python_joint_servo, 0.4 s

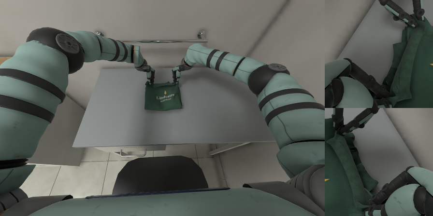R joints 80 39 -76 62 114 -66 25, 605 -114 245, -35 4 -93, 80 52 -28, 0, tips 13 33 106, 18 43 106, 4 40 106. L joints 107 21 -133 54 -29 41 159, 605 34 246, -36 -3 -93, -80 52 29, 0, tips 12 -32 105, 18 -43 106, 2 -40 107. Torso joints 233. Base. Head -3 52. Camera 139 -5 732, 50 -3 -86, -5 -100 1
right.servo_j([1.399, 0.689, -1.319, 1.077, 1.981, -1.153, 0.444])
right.gripper.move(0.000)
right.move_thumb(0.013, 0.033, 0.106)
right.move_index(0.018, 0.043, 0.106)
right.move_middle(0.004, 0.040, 0.106)
left.servo_j([1.874, 0.372, -2.329, 0.939, -0.502, 0.712, 2.782])
left.gripper.move(0.000)
left.move_thumb(0.012, -0.032, 0.105)
left.move_index(0.018, -0.043, 0.106)
left.move_middle(0.002, -0.040, 0.107)
torso.move(0.233)
base.move(0.000, 0.000, 0.000)
head.move(-0.052, 0.900)

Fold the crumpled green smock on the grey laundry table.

right.servo_j([1.462, 0.636, -1.406, 1.031, 1.941, -1.229, 0.643])
right.move_thumb(0.017, 0.066, 0.089)
right.move_index(0.016, 0.022, 0.095)
right.move_middle(0.004, 0.029, 0.100)
left.servo_j([1.906, 0.268, -2.450, 0.865, -0.522, 0.783, 2.949])
left.move_thumb(0.017, -0.061, 0.090)
left.move_index(0.016, -0.023, 0.095)
left.move_middle(0.005, -0.028, 0.099)
